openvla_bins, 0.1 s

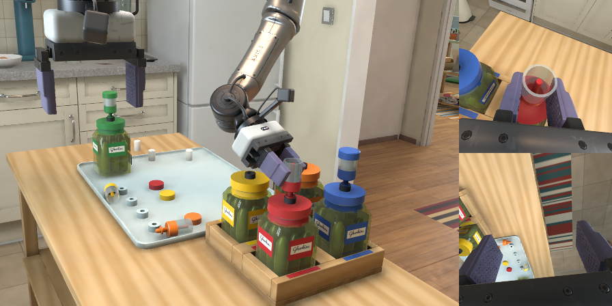R -168 -67 618, -4 95 32, -87 12 -47, 94. L 105 34 891, 59 69 -43, -72 19 -67, 32. Base. Camera 1330, 4 -95 -32

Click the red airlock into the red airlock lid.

128 128 128 128 128 128 255 128 128 128 128 128 128 122 128 128 128
